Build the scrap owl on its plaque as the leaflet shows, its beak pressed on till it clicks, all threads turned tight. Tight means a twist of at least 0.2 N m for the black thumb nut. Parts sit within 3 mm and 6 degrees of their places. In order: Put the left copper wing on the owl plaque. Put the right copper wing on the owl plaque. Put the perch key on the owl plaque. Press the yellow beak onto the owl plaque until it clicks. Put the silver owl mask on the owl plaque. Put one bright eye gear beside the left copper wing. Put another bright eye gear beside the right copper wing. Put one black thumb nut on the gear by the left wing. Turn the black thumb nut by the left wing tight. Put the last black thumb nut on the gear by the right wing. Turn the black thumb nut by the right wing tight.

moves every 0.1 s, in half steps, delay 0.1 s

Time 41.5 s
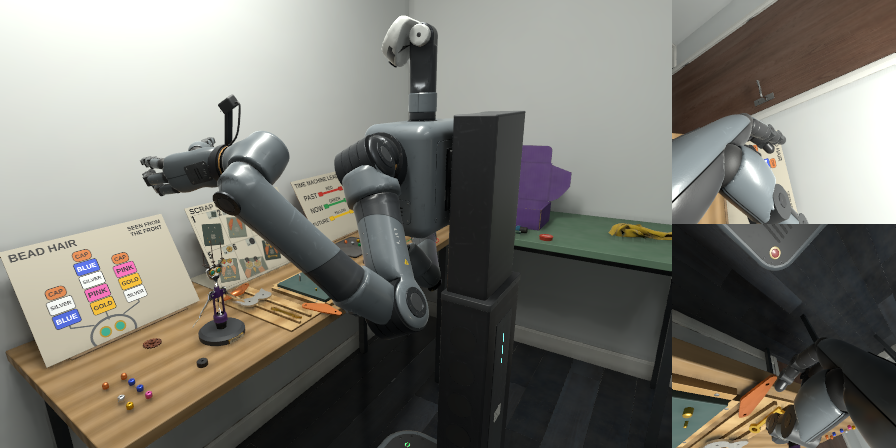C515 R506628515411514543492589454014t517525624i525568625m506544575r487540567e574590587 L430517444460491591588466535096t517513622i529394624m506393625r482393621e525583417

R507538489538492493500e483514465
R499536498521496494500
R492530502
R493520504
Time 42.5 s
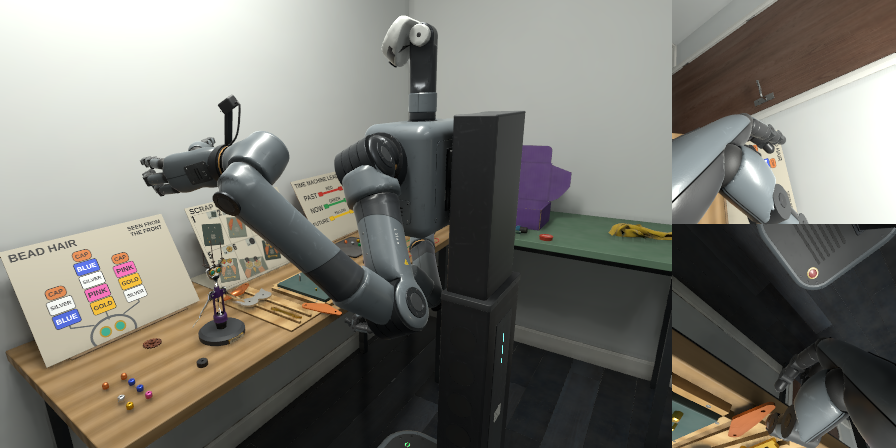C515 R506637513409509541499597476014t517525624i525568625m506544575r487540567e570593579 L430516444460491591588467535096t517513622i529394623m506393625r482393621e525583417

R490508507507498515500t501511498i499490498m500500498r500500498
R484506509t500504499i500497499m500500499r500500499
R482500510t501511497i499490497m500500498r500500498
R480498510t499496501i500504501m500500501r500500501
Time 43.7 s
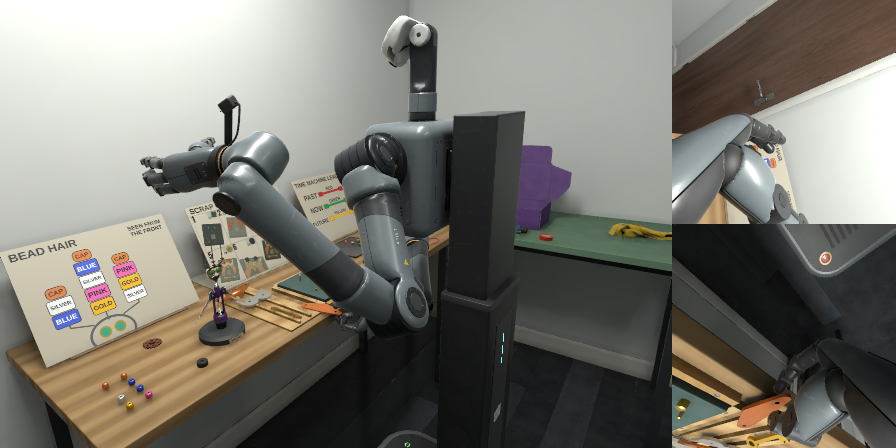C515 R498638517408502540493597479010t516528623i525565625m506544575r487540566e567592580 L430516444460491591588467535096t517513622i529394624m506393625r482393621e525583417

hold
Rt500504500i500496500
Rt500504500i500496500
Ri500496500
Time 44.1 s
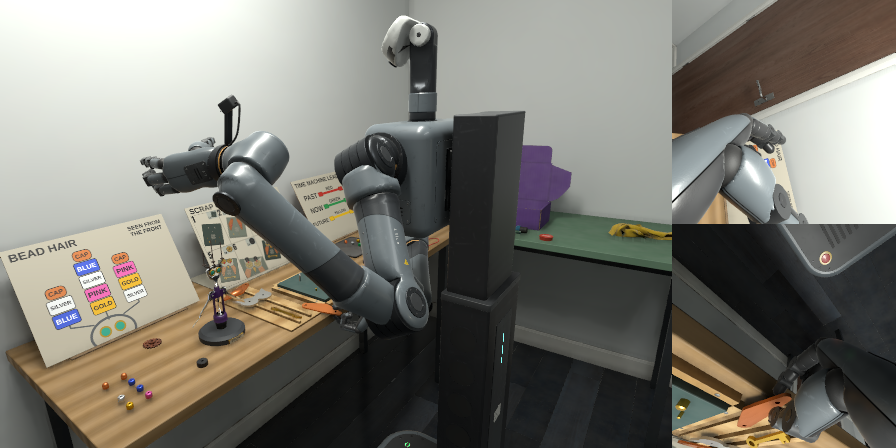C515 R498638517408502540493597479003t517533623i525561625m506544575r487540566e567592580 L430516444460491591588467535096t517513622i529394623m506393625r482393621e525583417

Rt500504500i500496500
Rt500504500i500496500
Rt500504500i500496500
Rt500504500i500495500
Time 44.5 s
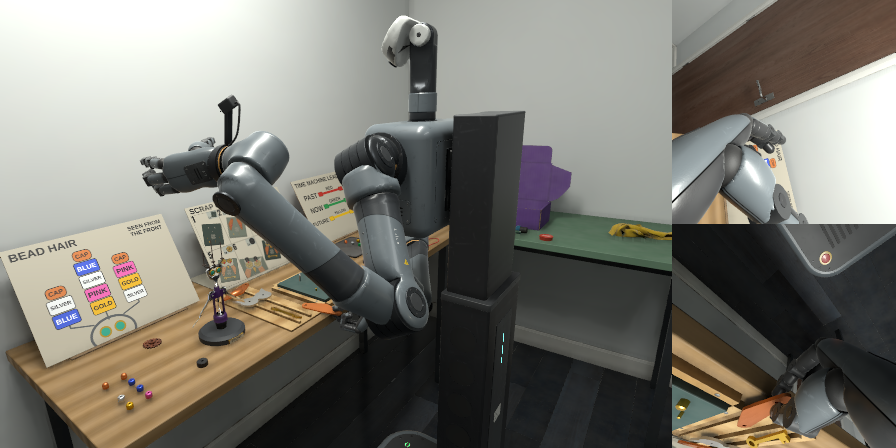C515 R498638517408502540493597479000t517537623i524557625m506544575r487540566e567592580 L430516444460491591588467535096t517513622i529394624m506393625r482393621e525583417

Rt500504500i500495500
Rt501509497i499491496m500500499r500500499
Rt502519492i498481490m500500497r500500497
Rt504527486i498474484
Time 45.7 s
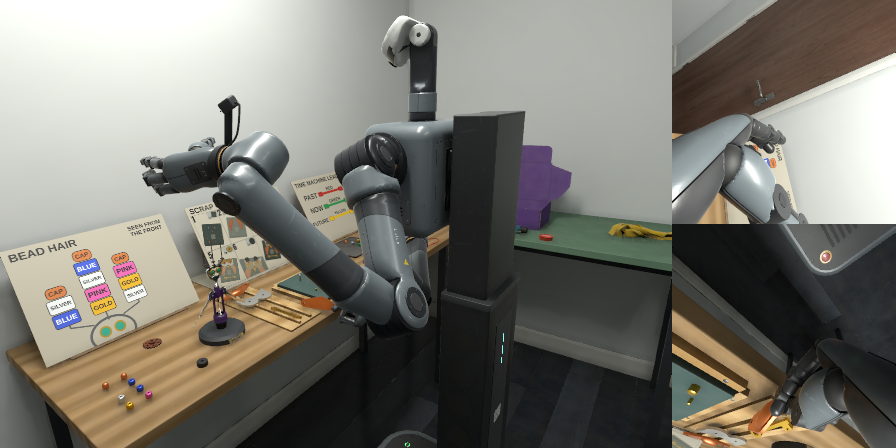C515 R497632518408503540493597479000t509552618i523535616m506546569r487541559e566591582 L430516444460491591588467535096t517513622i529394624m506393625r482393621e525583417

R494464514484498509500
R495462518477498513500
R495462525472498517500i500495497m500500497r500501499
R495464531468496518500e516462560
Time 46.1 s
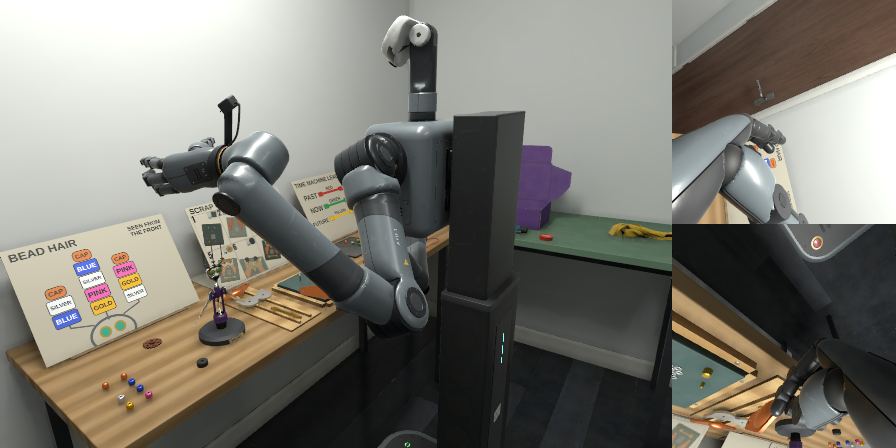C515 R496624520408501539487593467000t509553617i523535615m506547568r487541557e568588588 L430516444460491591588467535096t517513622i529394623m506393625r482393621e525583417

R496466535463496522500e522454565
R497470539457496523500
R499472544453498525500
R499472551448498528500
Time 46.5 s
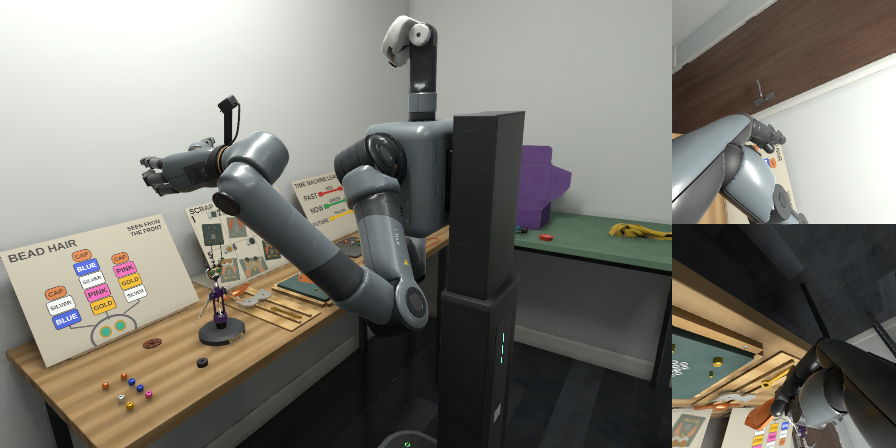C515 R495617528407498537475577442000t509554617i523534615m506548567r486542556e573578602 L430516444460491591588467535096t517513622i529394623m506393625r482393621e525583417

R499474552443498532500e542444548
R499478552440498531500e529446539
R498478555436500532500e518452530
R498478557433502533500e508464520
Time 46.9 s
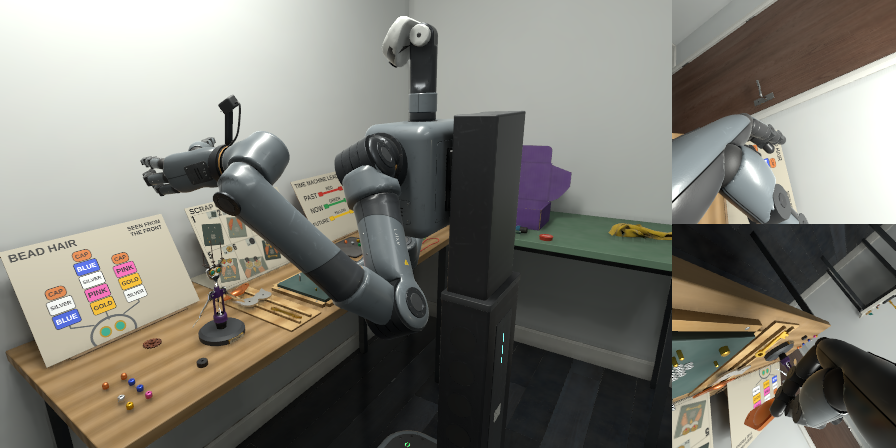C515 R495611539408494538462539416000t509554617i522534615m506548567r486542556e582566612 L430516444461491591588467535096t517513622i529394624m506393625r482393621e525584417

R500478556429502534500e503478511
R502480556427504535500e503494503
R507482556424508533500e505508496
R509482558423512529500
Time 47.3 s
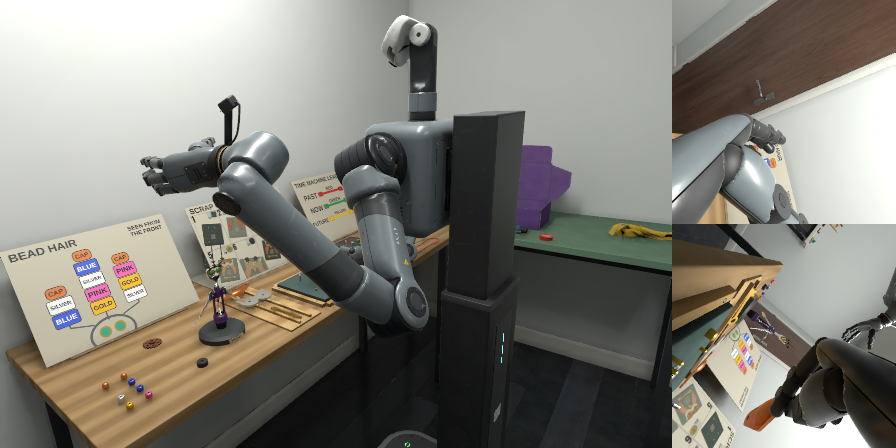C515 R496606552411493544458481411000t509554617i522534615m506548567r486542556e584561615 L430516444460491591588467535096t517513622i529394623m506393625r482393621e526583417

R511484557423514529500
R515488556423518528500
R517490556424522525500
R519492555428524524500
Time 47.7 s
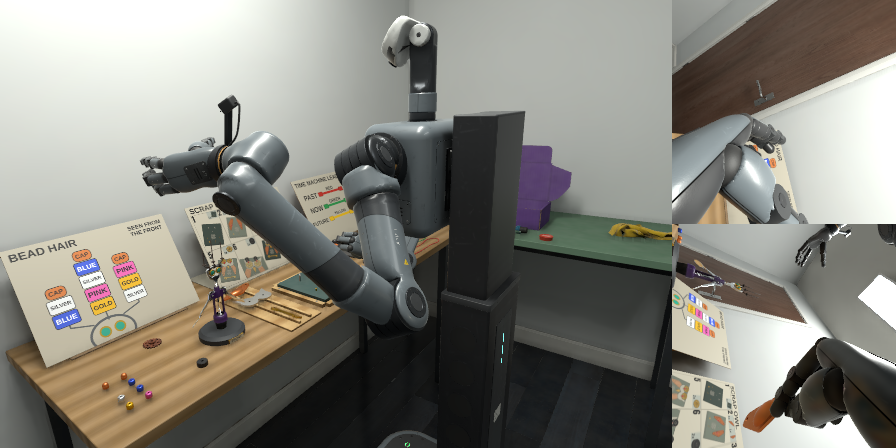C515 R498603565416503554460428443000t509554617i522534615m506548567r486542556e588565613 L430516444460491591588467535096t517513622i529394623m506393625r482393621e525583417

R520496552431526521500e523524480
R522498552434528518500e522520483
R523498549440530516500e530518482
R523500547443530513500e547520475
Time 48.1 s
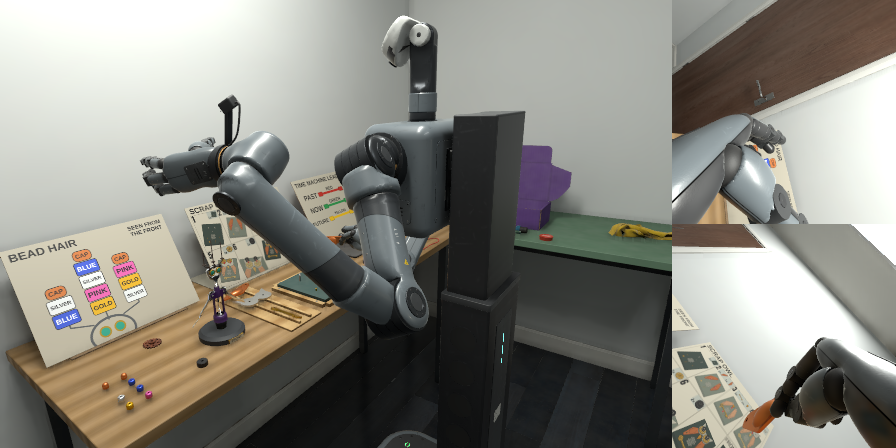C515 R503602577425522562469405495000t509554617i522533615m506548567r486542556e594569609 L430516444460491591588467535096t517513622i529394623m506393625r482393621e525584417

R521500548449528511500e547514475
R520502546455528509500e545512476
R520506544459526508500e542512475
R518510540464524507500
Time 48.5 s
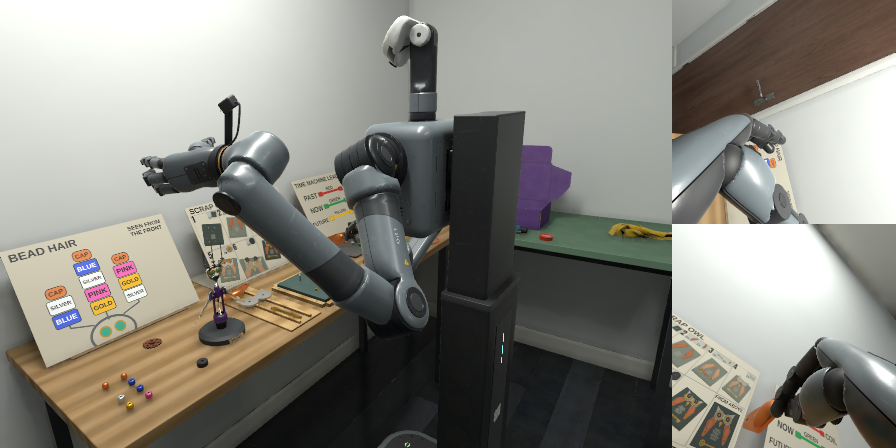C515 R508602588435540564481409537000t509554617i522533615m506548567r486542556e603572604 L430516444460491591588467535096t517513622i529394624m506393625r482393621e525583417

R517512537470520505500
R514514533476518503500
R513520528484512503500
R510522518492506500500
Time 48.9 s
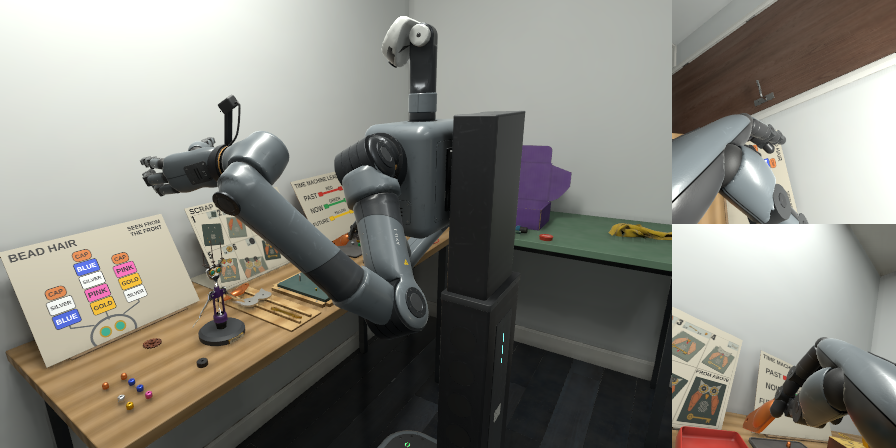C515 R512606596443552563492420560000t509554617i522533615m506548567r486542556e609572601 L430516444460491591588467535096t517513622i529394624m506393625r482393621e525584417

R506524513
R502524508
R501522502
R500518500
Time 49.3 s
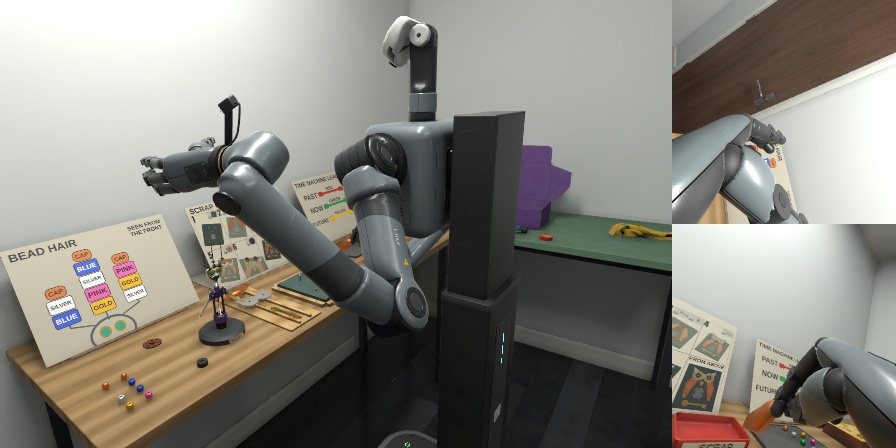C515 R513611600444555562494422563000t509554617i522533615m506548567r486542556e610573601 L430516444460491591588467535096t517513622i529394624m506393625r482393621e525584417

R499510498
hold
hold
hold
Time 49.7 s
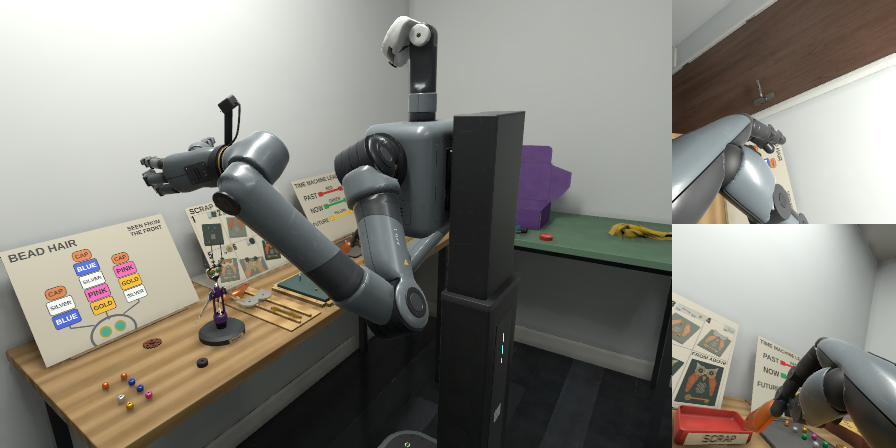C515 R513613599444555562494422563000t509554617i522533615m506548567r486542556e609574600 L430516444460491591588467535096t517513622i529394624m506393625r482393621e525584417

R502504499497504505500
R504508499493508511500
R505510496490510516500
R505514494487512521500e507530462
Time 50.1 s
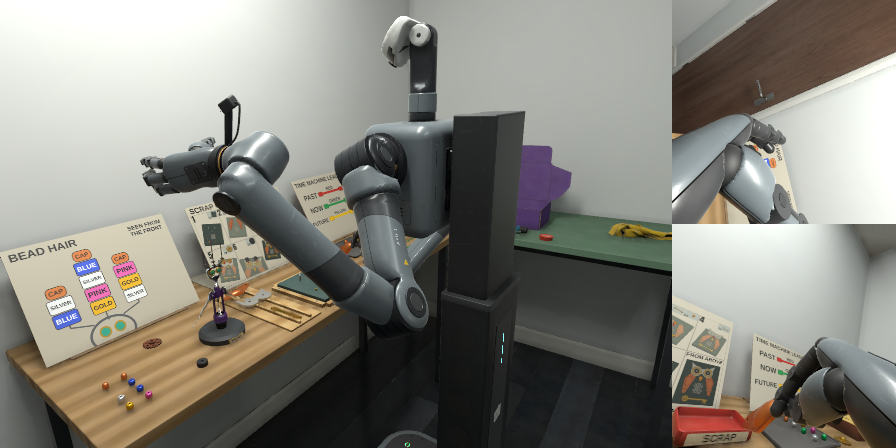C515 R514615599444554563501425566000t509554617i522533615m506548567r486542556e609575599 L430516444460491591588467535096t517513622i529394624m506393625r482393621e525584417

R505516494486516523500e513538448
R506516494487516525500e513538446
R505516494487516525500e508534445
R505518494485516526500e508532443
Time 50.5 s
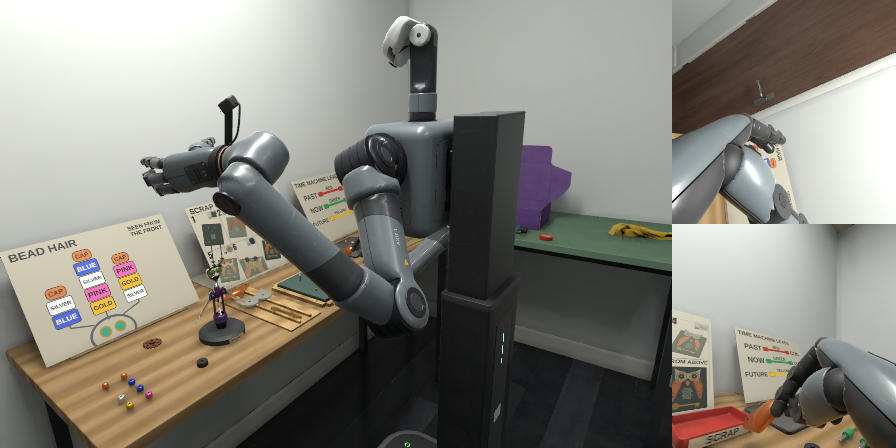C515 R515618598441550564522434572000t509554617i522533615m506548567r486542556e611583589 L430516444460491591588467535096t517513622i529394624m506393625r482393621e525584417

R505520494485516526500e505530442
R503518497485516526500e503528441
R503516497486516523500e502524443
R503516497489514518500e501520449
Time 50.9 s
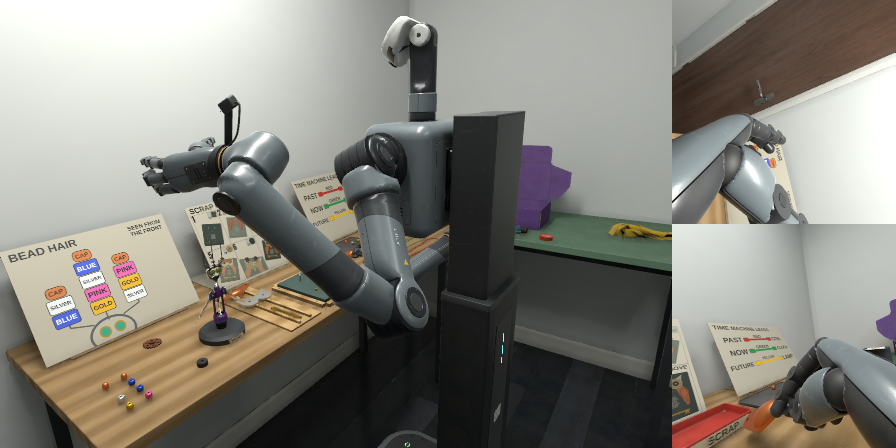C515 R515622598440546566543449575000t509554617i522533615m506548567r486542556e613589576 L430516444460491591588467535096t517513622i529394624m506393625r482393621e525583417

R501516498495508510500e499512469
R500516500
R500512500
R500508500
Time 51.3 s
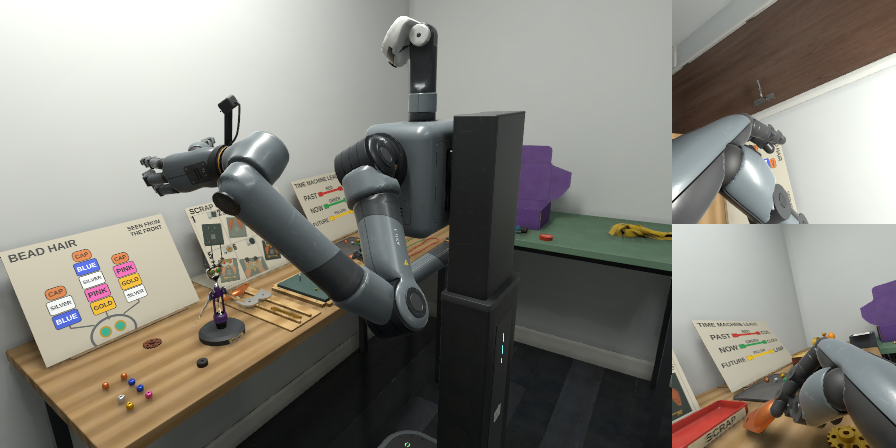C515 R515625597441545567549454574000t509554617i522533615m506548567r486542556e612592569 L430516444460491591588467535096t517513622i529394623m506393625r482393621e525584416

R500508500
R500506500
hold
R500500500498500501500
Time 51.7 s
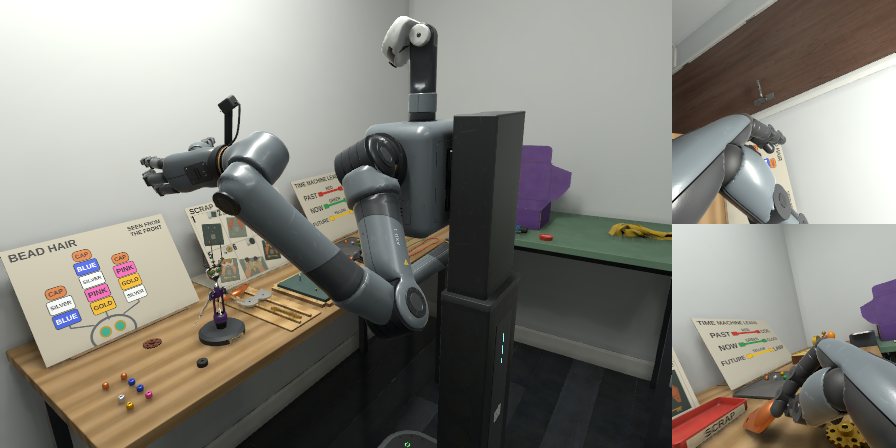C515 R516627597441545567549454574000t509554617i522533615m506548567r486542556e612592569 L430516444460491591588467535096t517513622i529394624m506393625r482393621e525584417

hold
hold
R500502500502498499500t510507498i500500501
R500506500t508506498i500502501m500499499
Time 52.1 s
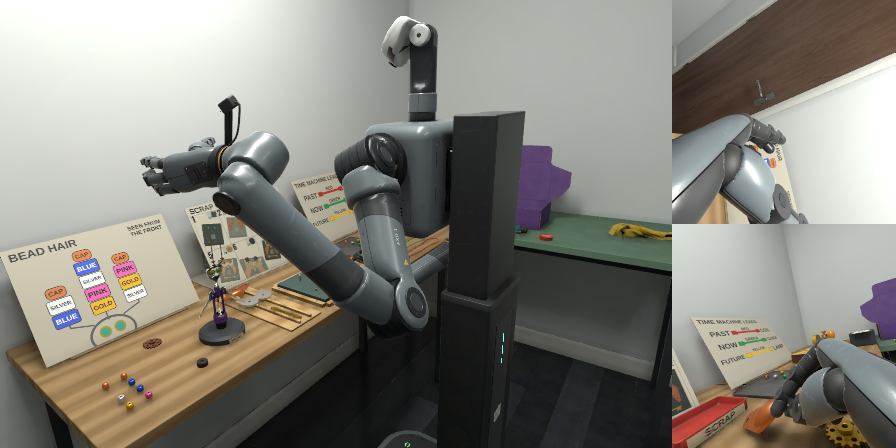C515 R515627597441545567549455574000t509554617i522533615m506548567r486542556e612592569 L430516444460491591588467535096t517513622i529394624m506393625r482393621e525584417

R500506500t507499500i501509504m500498500r500500502
Rt504486504i502522508m500497504r500498506
R500502500t508474507i503530509m500496507r500499507
R500502500t508471506i503531508r500500507
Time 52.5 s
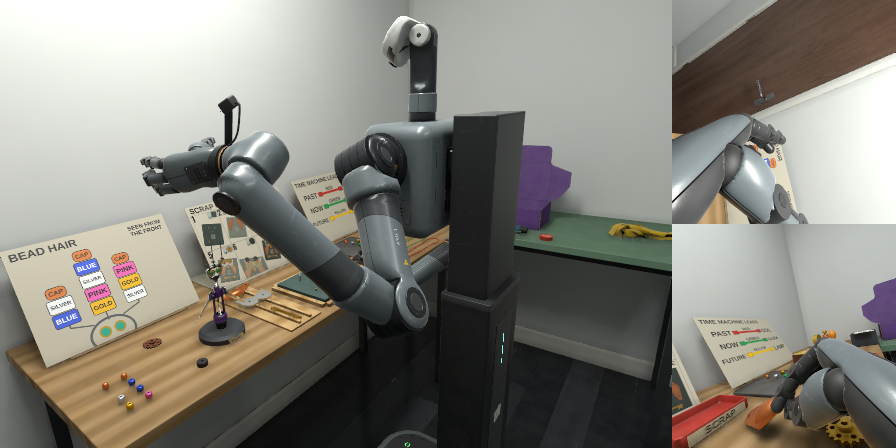C515 R515628597440544567549454574000t508548618i523544619m506545569r487541560e612592569 L430516444460491591588467535096t517513622i529394623m506393625r482393621e525584417

Rt507478503i502521503m500499505r500499505
Rt503491501i501508501r500499504
R500500500t501498500i500501500
hold
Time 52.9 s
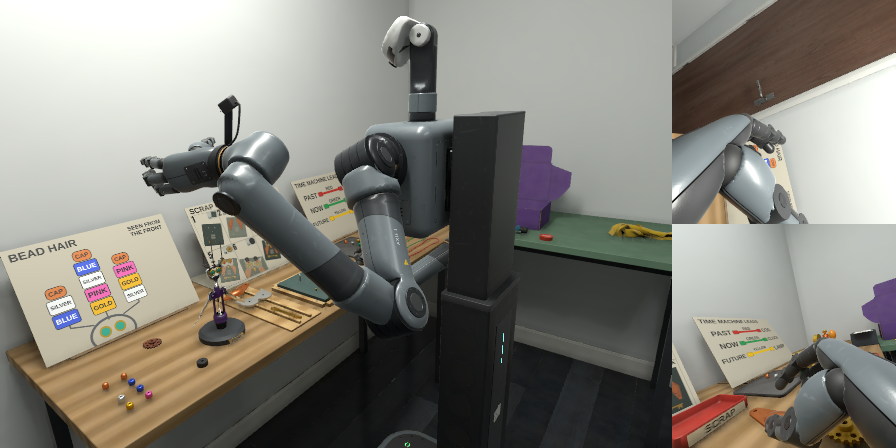C515 R515628597440545567549454574017t517523624i526570625m506544575r487540567e612592569 L430516444460491591588467535096t517513622i529394624m506393625r482393621e525584417

hold
R497486505499498496500
R497472509498494488500
R497474511498488471500
R497480509497478457500
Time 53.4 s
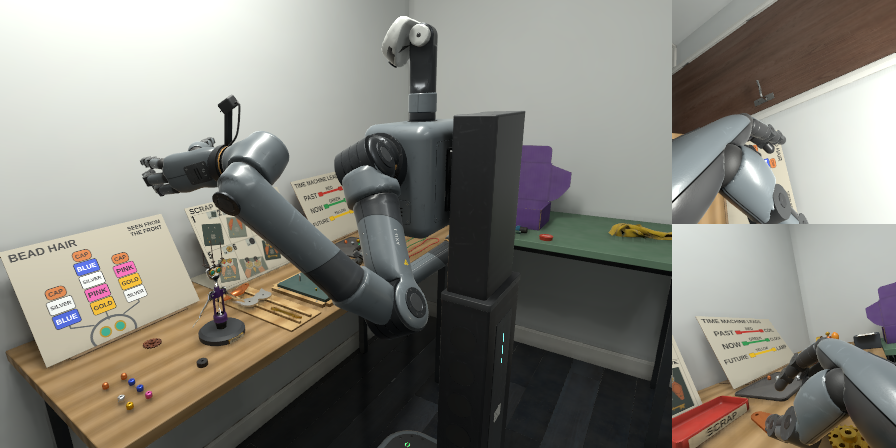C515 R515625598441548565545453576016t517524623i525568625m506544575r487540567e613591570 L430516444460491591588466535096t517513622i529394623m506393625r482393621e525584417

R497480509497470449500t500501500
R497480509496466445500e529456554
R495480510492462446500e527450561
R495480510490458447500
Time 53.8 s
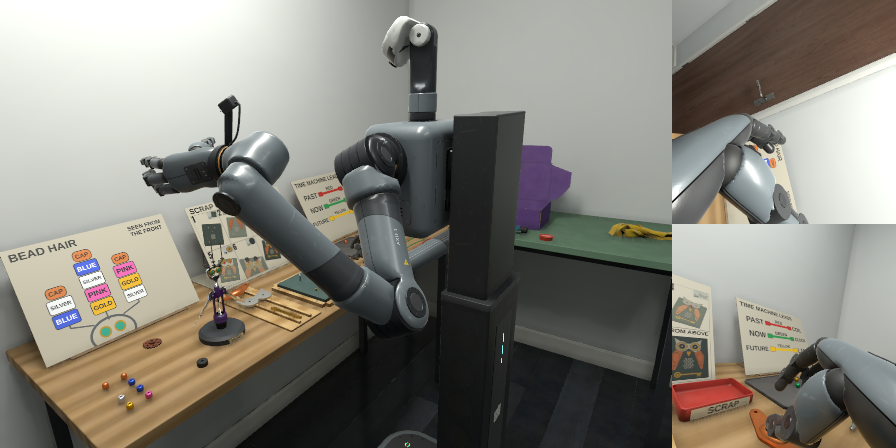C515 R514622600451570552509445583015t517524623i525568625m506544575r487540567e619584579 L430516444460491591588467535096t517513622i529394624m506393625r482393621e525584417

R495482512489454449500
R495482512486454454500
R495482510485458463500e510424562
R497482509484462469500
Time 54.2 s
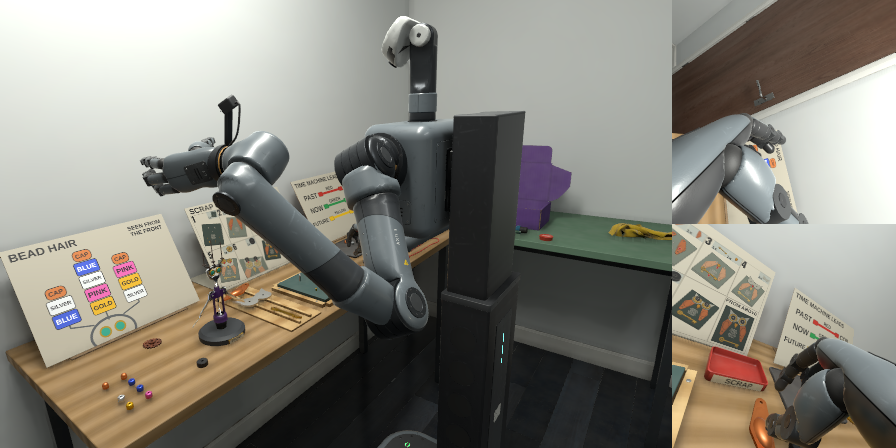C515 R514618601467589530460458582015t517525623i525568625m506544575r487540567e624570593 L430516444460491591588467535096t517513622i529394624m506393625r482393621e525584417

R497480511490474480500
R497478509495486489500
R497484505
hold
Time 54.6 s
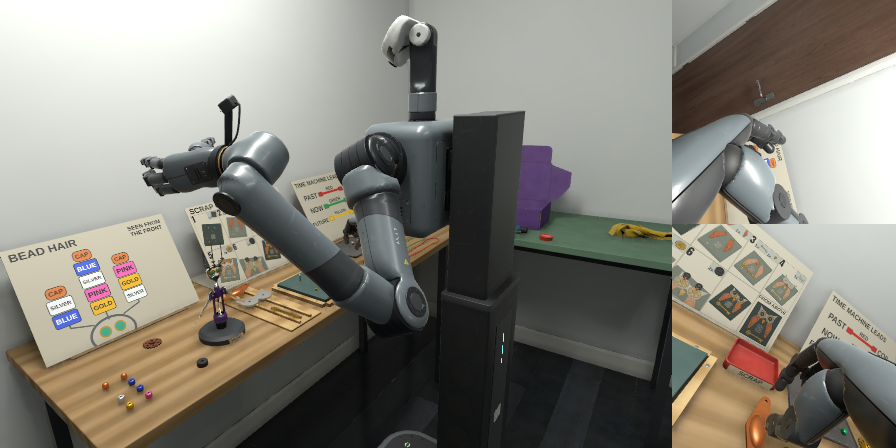C515 R513614603478596517438472573015t517525623i525568625m506544575r487540567e625558602 L430516444460491591588467535096t517513622i529394624m506393625r482393621e526583417

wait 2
Rt499499501i500502501
Rt499491502i501511502
Rt499478502i502524502
Rt500469499i503529499
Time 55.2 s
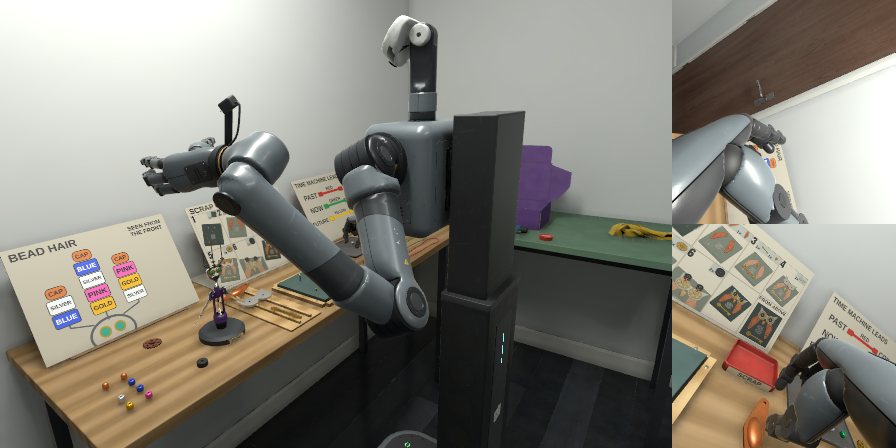C515 R513614603478596517438473573018t517523624i526571626m506544575r487540567e625557602 L430516444460491591588467535096t517513622i529394624m506393625r482393621e526583417

Rt501471497i503526497
Rt501481496
hold
hold
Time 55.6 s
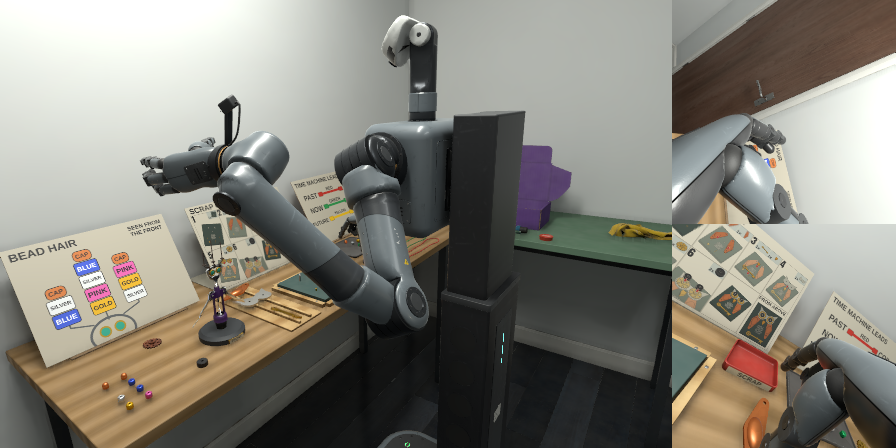C515 R513614603478596517438473573066t517490623i529603624m506544575r487540567e625557602 L430516444460491591588467535096t517513622i529394623m506393625r482393621e526583417

hold
hold
R497500505501488496500t500510502i499493501
R495500512502474491500t500515502i499487501
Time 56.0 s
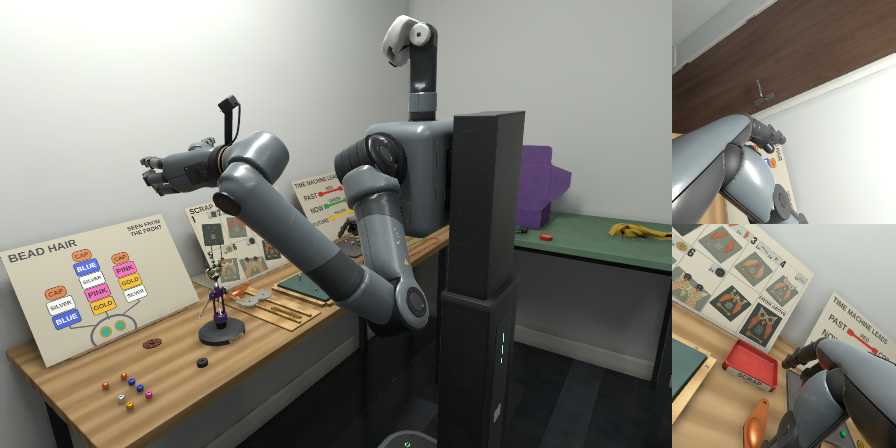C515 R513614603478596517437473573070t517487622i529605624m506544575r487540567e625557602 L430516444460491591588467535096t517513622i529394623m506393625r482393621e526583417

R493502519503460489500t500517497i499485499
R492506521504450486500t500513494i499488495
R492510521504444484500t500511487i499488487
R493516519501438483500t500512487i499488486
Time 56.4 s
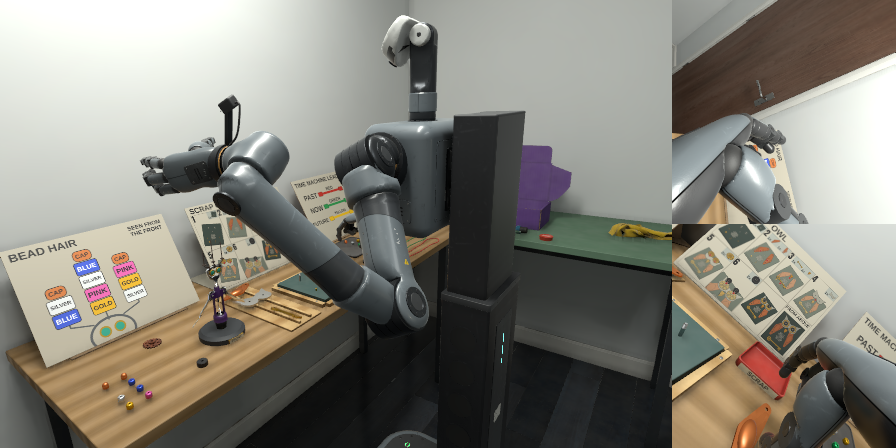C515 R512615606483598513415478547042t517507619i527587622m506544575r487540567e625546607 L430516444460491591588467535096t517513622i529394623m506393625r482393621e526583417

R494520516501436483500t500508492i500492492
R494520514499436484500t500503499i500499500m500500499r500500499
R495518512498444486500t500499498i500500498m500501500r500500499
R497518509497452490500t500503498i500501499m500500499
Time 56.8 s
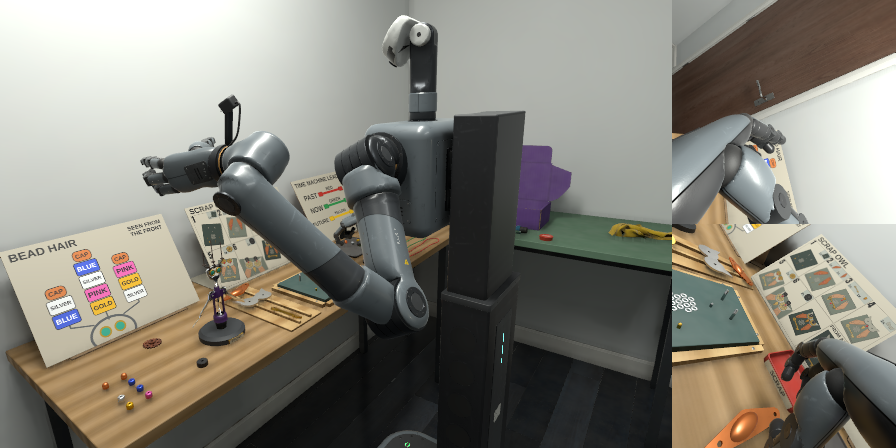C515 R511619609490599508401490502029t517516610i527578612m506544575r487540567e619534613 L430516444460491591588467535096t517513622i529394624m506393625r482393621e526583417

R498518507497456490500t500507497i500497498m500500499r500500499e457466523
R499514502498460492500t500500499i500501499m500499500e454468520 Le499500498
R500514500498462492500t500499500m500500501r500500501e449466519 Le498500499
R499512502498464492500t500501500i500498499m500500499r500500499e451470517
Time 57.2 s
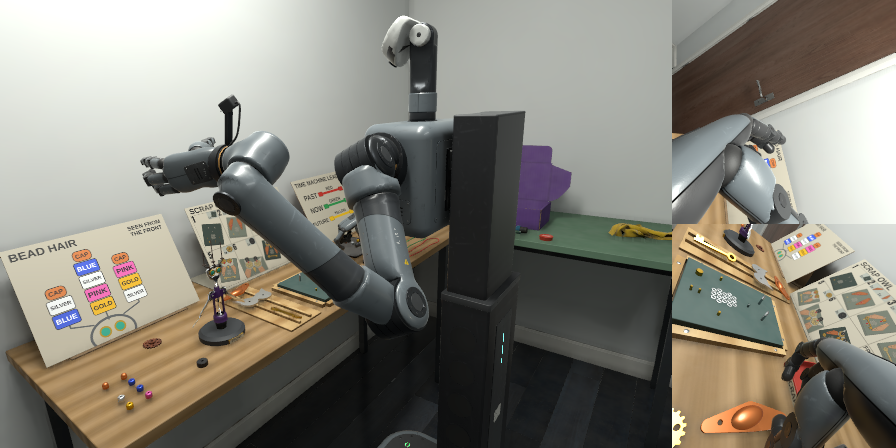C515 R510623611494600504405496470025t517519608i527577610m506544574r487540566e610526618 L430516444460491591588467535096t517513622i529394623m506393625r482393621e526583417

R499514502498462492500t500499500i500501500m500500501r500500501e454492514
R500518500497456490500t500503499i500497499m500500499e462516512 Le500500500
R499520496495462491500t500499500i500499500m500500501
R499528496494478495500
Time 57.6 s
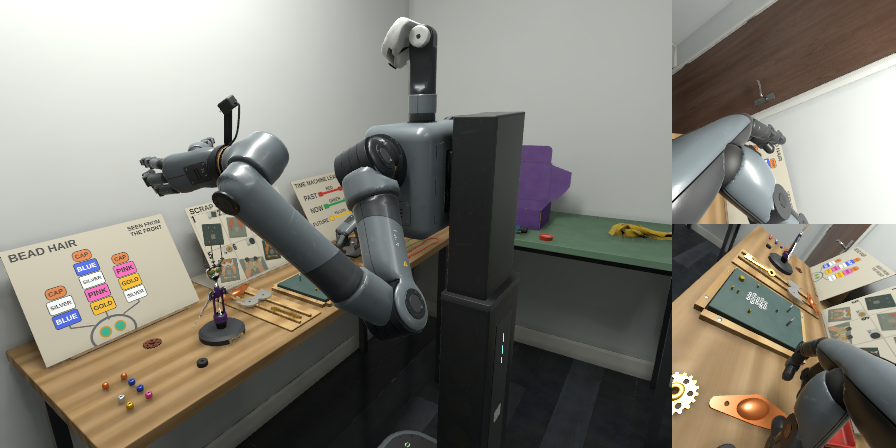C515 R510627611499600502418500443025t517519607i527576609m506544574r487540566e600524621 L430516444460491591588466535096t517513622i529394623m506393625r482393621e525584416

R501526498498490499500
R499512498
hold
hold
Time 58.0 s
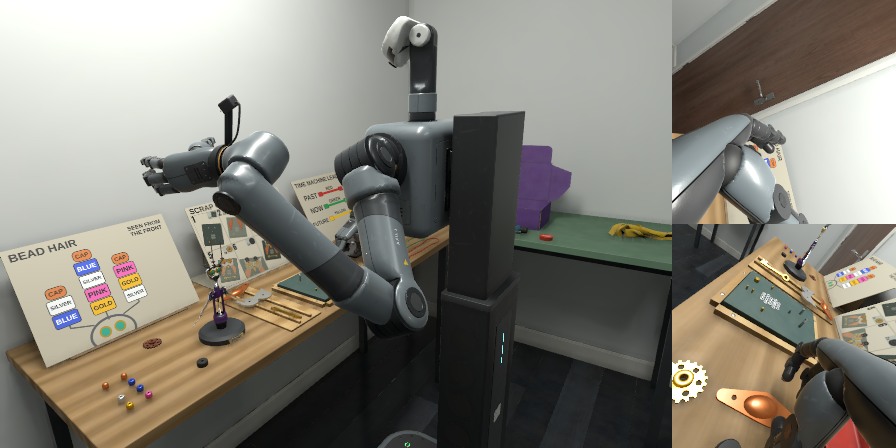C515 R510631610500600500422500437025t517518608i527575609m506544575r487540567e597528622 L430516444460491591588467535096t517513622i529394624m506393625r482393621e525584417

hold
R501502502
R501506502
R500510500
R500512500
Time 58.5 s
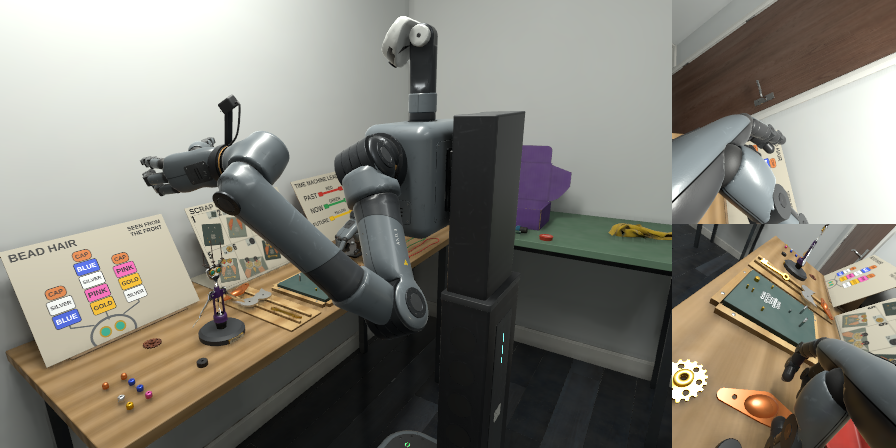C515 R510632611500600500422500438025t517518608i527575609m506544575r487540567e597529622 L430516444460491591588467535096t517513622i529394624m506393625r482393621e525584417

R500512500
R500512500
R502512499499498498500
R501510498
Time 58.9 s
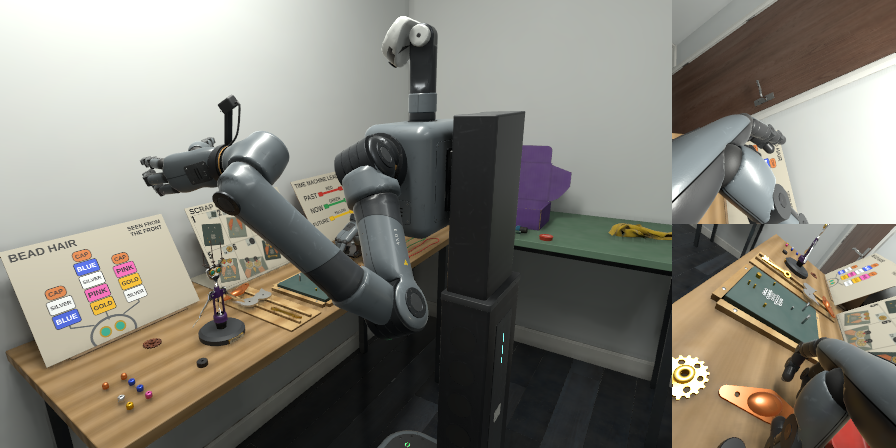C515 R510634611500600500422500438025t517518608i527575609m506544575r487540567e596531622 L430516444460491591588467535096t517513622i529394624m506393625r482393621e525584416

R500510500
R500512500
R500512500
R500510500
